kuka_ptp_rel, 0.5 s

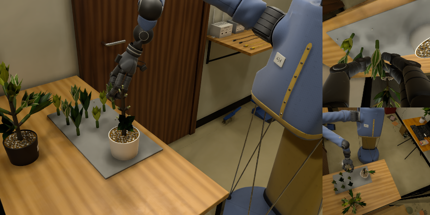R joints 121 45 -119 120 -66 -13 73, 791 -248 165, 49 -2 -87, 2 100 -1, 25, tips 0 -24 176, 15 23 178, -15 25 178. Torso joints 623. Base. Camera 1019 827 772, -33 -78 -53, -93 36 4

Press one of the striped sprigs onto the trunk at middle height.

PTP_REL {A1 1.18, A2 -11.73, A3 3.04, A4 -18.13, A5 -6.09, A6 24.52, A7 -11.48}
GRIP(10.2)
SET_torso({t1 1.1})
